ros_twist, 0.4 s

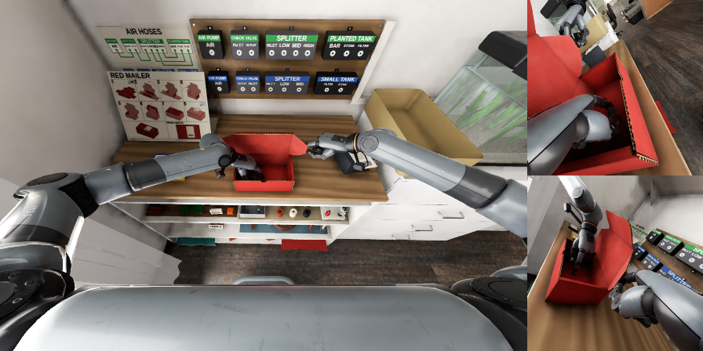R 566 -200 912, 16 24 -96, 55 78 29, 0, tips 35 77 95, 29 109 121, 6 40 65, -13 38 59. L 535 66 815, -2 4 -100, -29 96 4, 0, tips 36 -77 94, 29 -110 121, 6 -40 65, -13 -38 59. Base. Head 0 55. Camera 119 0 1425, 57 0 -82, 0 -100 0

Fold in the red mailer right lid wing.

right_twist: {linear: {x: -0.046, y: 0.112, z: 0.005}, angular: {x: 0.09, y: -0.09, z: -0.47}}
right_gripper: {position: 0.000}
right_thumb: {thumb_x: 0.000, thumb_y: 0.000, thumb_z: 0.000}
right_index: {index_x: 0.000, index_y: 0.000, index_z: 0.000}
right_middle: {middle_x: 0.000, middle_y: 0.000, middle_z: 0.000}
right_ring: {ring_x: 0.000, ring_y: 0.000, ring_z: 0.000}
left_twist: {linear: {x: 0.000, y: 0.000, z: 0.000}, angular: {x: 0.00, y: 0.00, z: 0.00}}
left_gripper: {position: 0.000}
left_thumb: {thumb_x: 0.000, thumb_y: 0.000, thumb_z: 0.000}
left_index: {index_x: 0.000, index_y: 0.000, index_z: 0.000}
left_middle: {middle_x: 0.000, middle_y: 0.000, middle_z: 0.000}
left_ring: {ring_x: 0.000, ring_y: 0.000, ring_z: 0.000}
cmd_vel: {linear: {x: 0.000, y: 0.000}, angular: {z: 0.000}}
head: {pan: 0.00, tilt: 0.00}
